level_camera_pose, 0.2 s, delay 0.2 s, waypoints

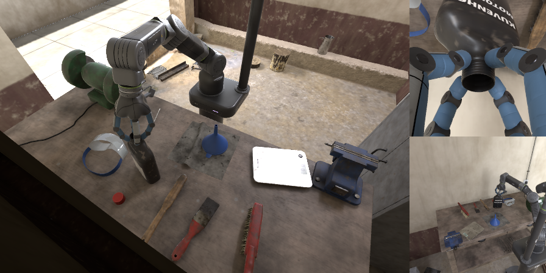R -219 505 414, -11 96 -25, 37 -19 -91, 28, tips 0 -20 146, 21 0 146, 0 23 147, -23 -1 147. Camera 721, 0 77 63, 100 0 0
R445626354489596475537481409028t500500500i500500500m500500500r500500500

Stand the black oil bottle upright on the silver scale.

R445626354489596475537481409013t500513494i481501491m500477489r521501490
